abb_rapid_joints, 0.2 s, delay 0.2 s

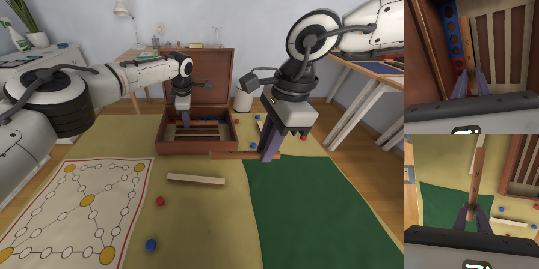R joints 136 33 -127 108 -56 73 -33, 416 -162 132, 0 0 -100, 100 1 0, 22. L joints 97 0 -109 37 102 -74 -53, 672 64 38, 23 0 -97, -97 -2 -23, 22. Torso joints 216. Base. Head 0 42. Camera 154 0 432, 74 0 -67, 0 -100 0
T_ROB_R: MoveAbsJ [136.4,33.1,-127.1,108.4,-55.7,73.3,-33.3], vmax, fine, tool0;
T_ROB_R: g_MoveTo 21.7;
T_ROB_L: MoveAbsJ [97.0,-0.4,-109.0,36.8,101.6,-74.0,-52.5], vmax, fine, tool0;
T_ROB_L: g_MoveTo 21.7;
Set_torso [215.9];
Set_base [0.0,0.0,0.0];
Set_head [0.0,41.9];

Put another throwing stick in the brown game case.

T_ROB_R: g_MoveTo 0.0;
T_ROB_L: MoveAbsJ [96.6,-0.3,-109.0,36.9,101.4,-73.6,-52.4], vmax, fine, tool0;
T_ROB_L: g_MoveTo 0.1;
Set_base [-0.2,0.0,0.0];
